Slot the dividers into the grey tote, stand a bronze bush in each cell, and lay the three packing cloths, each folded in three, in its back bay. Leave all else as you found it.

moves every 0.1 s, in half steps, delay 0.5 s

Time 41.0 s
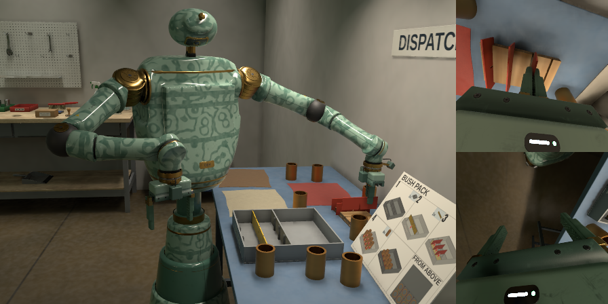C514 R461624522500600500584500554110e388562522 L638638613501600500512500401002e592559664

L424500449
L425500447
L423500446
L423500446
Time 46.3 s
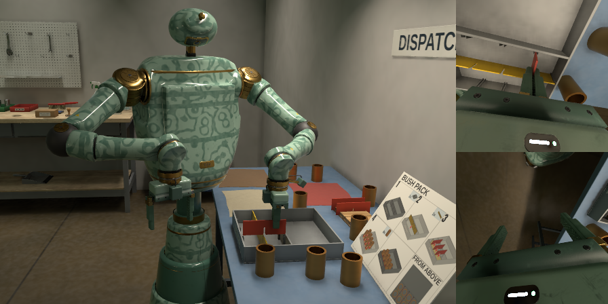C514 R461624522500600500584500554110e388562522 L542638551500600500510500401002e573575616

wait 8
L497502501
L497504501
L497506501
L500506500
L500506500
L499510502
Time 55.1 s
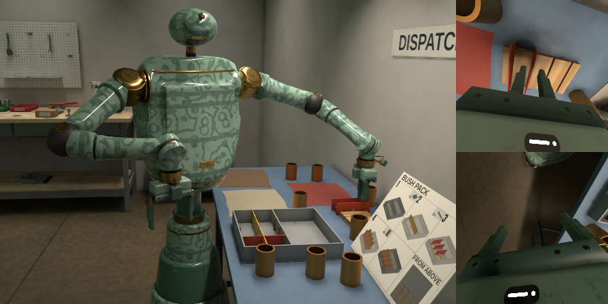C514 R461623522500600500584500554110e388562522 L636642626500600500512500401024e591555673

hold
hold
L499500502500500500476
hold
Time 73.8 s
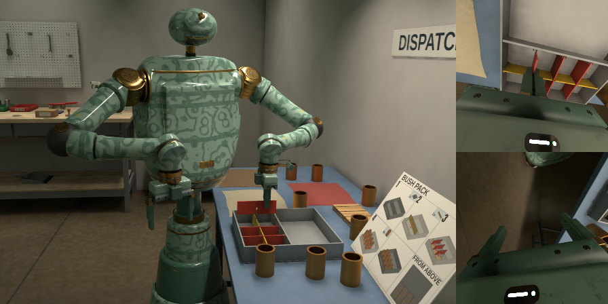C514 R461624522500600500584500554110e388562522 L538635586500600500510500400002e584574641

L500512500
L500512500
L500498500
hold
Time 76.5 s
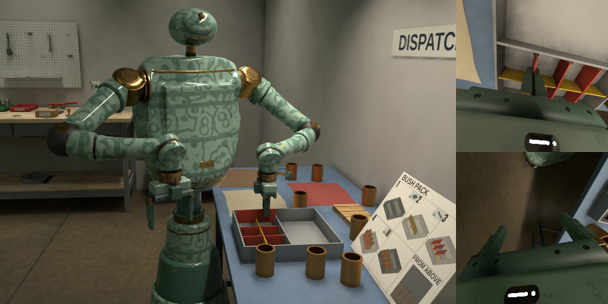C514 R461624522500600500584500554110e388562522 L537644586501600499510499401002e581578642

L501510503
L498510503
L498512503
L498512503
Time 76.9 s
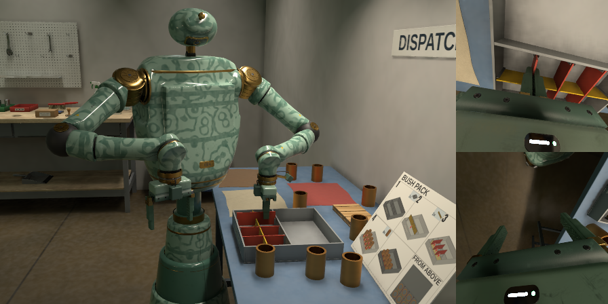C514 R461624522500600500584500554110e388562522 L537646586501600500510499401002e580579643

L499496502500500500500
L501492503
hold
hold
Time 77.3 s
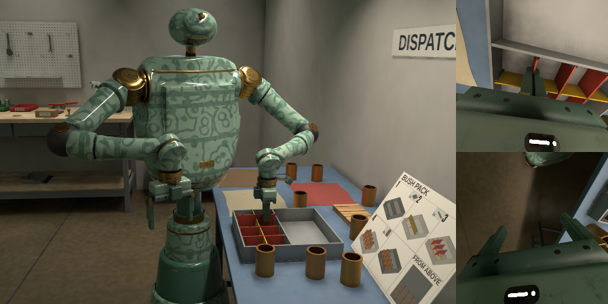C514 R461624522500600500584500554110e388562522 L537649586501600499510499401002e580580643

hold
hold
hold
hold
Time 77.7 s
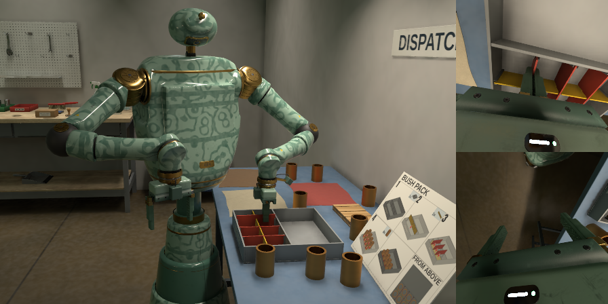C514 R461624522500600500584500554110e388562522 L537649586501600499510499401002e580580643

L499502502
L499506502
L499508502
L499508502
L501508503
L501508503
L501508503
L499508502
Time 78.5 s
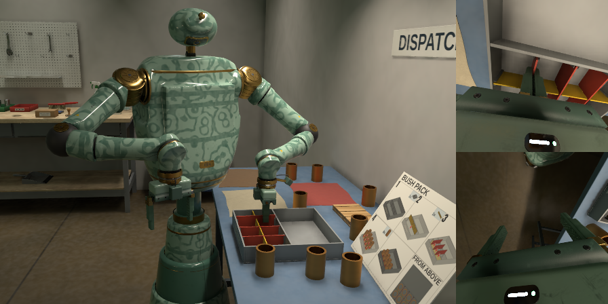C514 R461624522500600500584500554110e388562522 L537650586501600499510499401002e579581643

L499508502
L499508502
L500500500500500500500
hold
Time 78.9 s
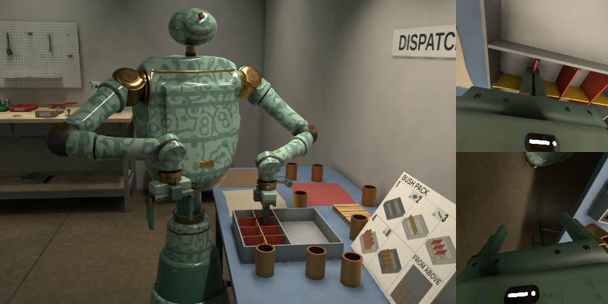C514 R461624522500600500584500554110e388562522 L537651586501600499510499401002e579581643

hold
hold
hold
hold
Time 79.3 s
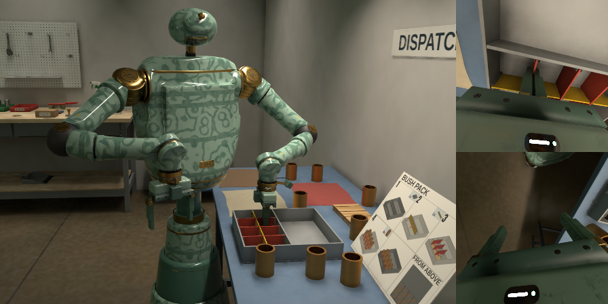C514 R461623522500600500584500554110e389562522 L537652586500600499510499401002e579581643

L499500502500500500522
hold
hold
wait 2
L500498500501500498500
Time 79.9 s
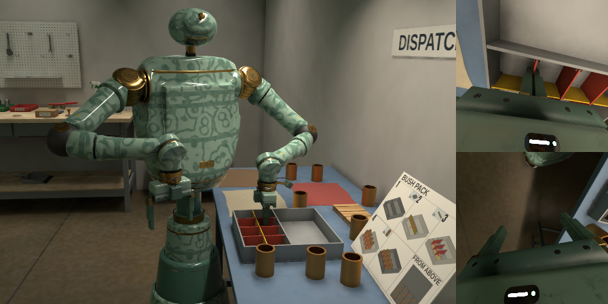C514 R461624522500600500584500554110e388562522 L537652586500600499510499401003e579581643

hold
L500500500500500500500
hold
hold
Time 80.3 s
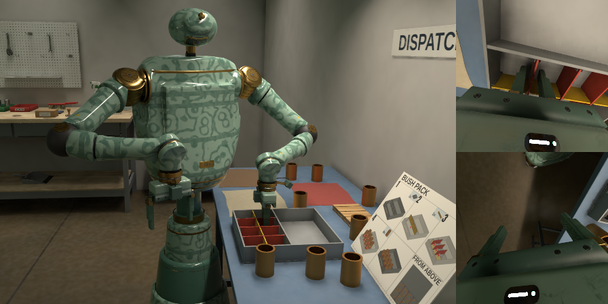C514 R461623522500600500584500554110e388562522 L537652586500600499510499401024e579581643

L500494500
L500486500
L500476500
L502464501
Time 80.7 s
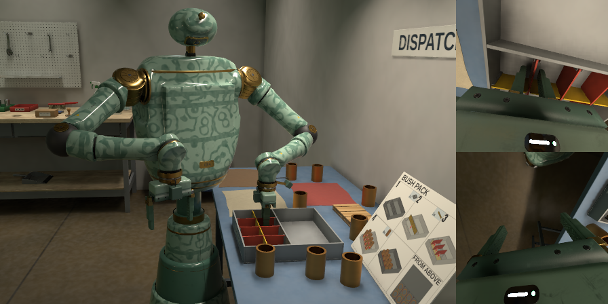C514 R461624522500600500584500554110e388562522 L537652586500600500510500401024e579581643

L504454500
L509448501500498500505
L523450497500494500500
L538460495502490501507
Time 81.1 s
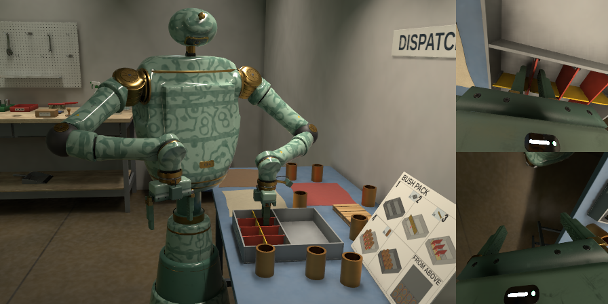C514 R461624522500600500584500554110e388562522 L537650586500600500510500401024e579581643

L556472492502484501500
L572482490500480500507
L581490491500478500500
L586492489500476500507
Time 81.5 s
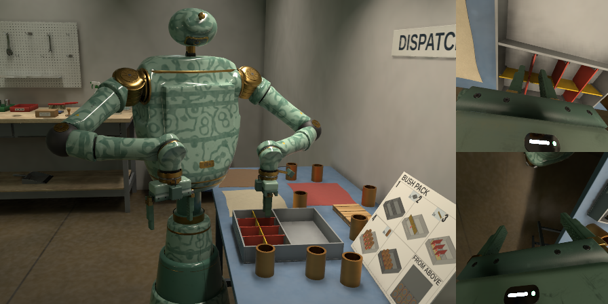C514 R461624522500600500584500554110e388562522 L540639586500600499512499401029e583575643

L587492488500476500500
L587494488500476500507
L588494490501476498500
L588492490501476498507
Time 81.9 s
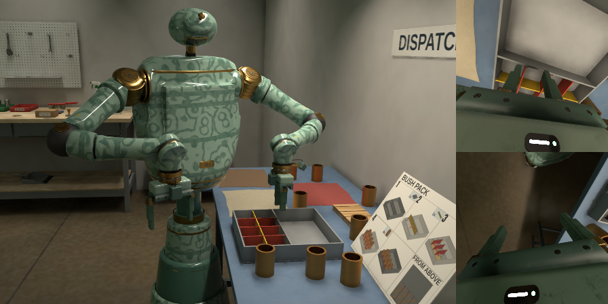C514 R461624522500600500584500554110e388562522 L551635584500600500523500403043e587571646

L586492489500476500500
L587492488498476499507
L587492488498476499500
L587492488500474500507
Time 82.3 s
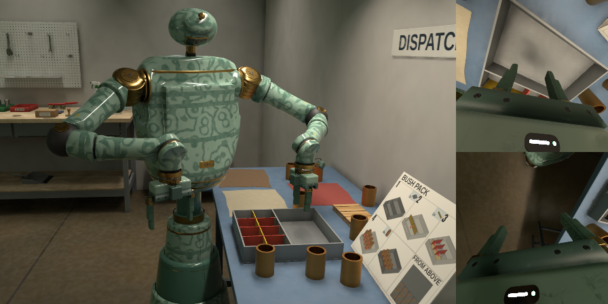C514 R461624522500600500584500554110e388562522 L570633582500600500540500408057e589566650

L586494489501476498500
L586494489499476497505
L581494491499478497500
L569492491500482500500
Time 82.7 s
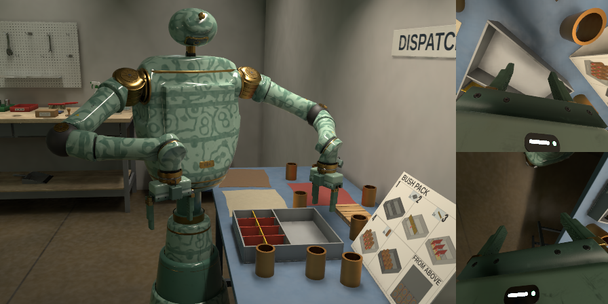C514 R461623522500600500584500554110e388562522 L589632579500600500556500417071e591563650

L551494494501486498500
L534496495499490497500
L520498498499494497500
L507498500500498500503
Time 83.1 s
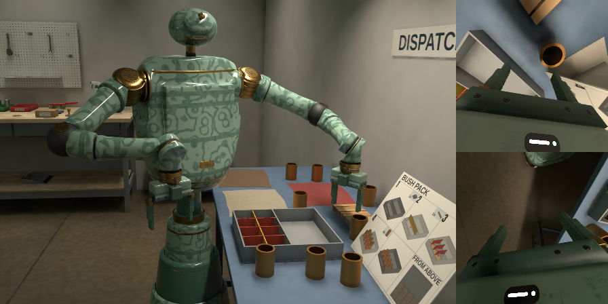C514 R461623522500600500584500554110e388562522 L609630577499600500571500430083e591561645

L500500500500500500500
hold
hold
hold
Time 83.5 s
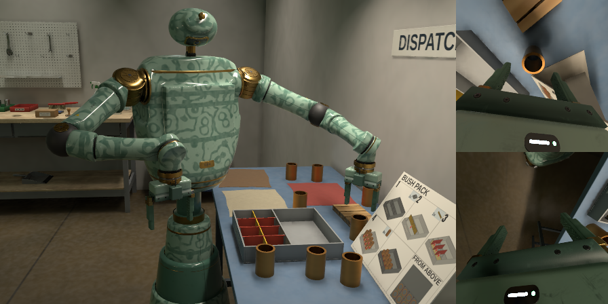C514 R461624522500600500584500554110e388562522 L617629575499600500577500436083e591561642

L499500502500496500500
L500502500500490500497
L500504500501482498500
L500506500501476498500
L499506502500472500500
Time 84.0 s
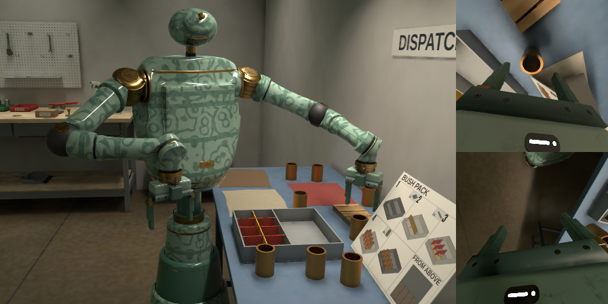C514 R461624522500600500584500554110e388562522 L617630575499600500577500436086e591561641

L499508502500470500497
L499508502500468500500
L498508499500468500500
L498506499500468500500
